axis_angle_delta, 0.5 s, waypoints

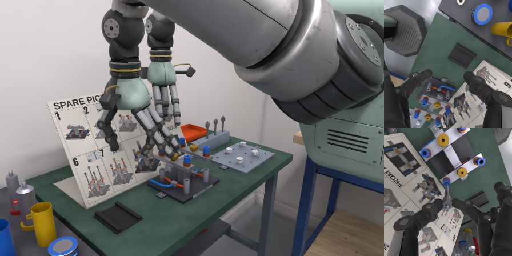R 543 68 225, -2 2 -100, -88 48 2, 10, tips 0 -16 144, 23 78 145, 0 12 146, -23 78 145. L 423 272 223, 1 0 -100, 90 44 1, 50, tips 0 35 145, 23 -99 133, 0 -33 147, -23 -96 135. Base. Camera -47 613 463, 62 -71 -33, -75 -66 2

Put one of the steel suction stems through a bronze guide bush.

right position: 0.0 0.1 -1.3; gripper: 0.0; thumb: 0.0 1.0 -0.3; index: 0.0 0.0 0.0; middle: 0.0 -1.4 -0.6; ring: 0.0 0.0 0.0
left position: 0.0 0.0 0.0; gripper: 5.0; thumb: 0.0 0.0 0.0; index: 0.0 -0.5 -0.5; middle: 0.0 -0.1 0.0; ring: 0.0 -0.4 -0.4
base: 0.0 0.0 0.0
